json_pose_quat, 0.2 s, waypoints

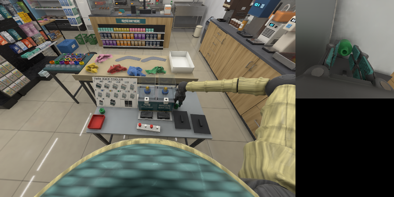R 712 -273 59, 0 0 -100, -3 -100 0, 38. Base. Head 1 50. Camera 128 1 842, 64 2 -77, 3 -100 0
{"arm": {"position": [0.712, -0.273, 0.059], "rotation": [0.000, -1.000, 0.014, 0.002], "gripper": 0.038}, "base": [0.000, 0.000, 0.000], "head": [0.025, 0.880]}

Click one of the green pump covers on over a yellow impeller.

{"arm": {"position": [0.712, -0.273, 0.053], "rotation": [0.000, -1.000, 0.014, 0.000]}}
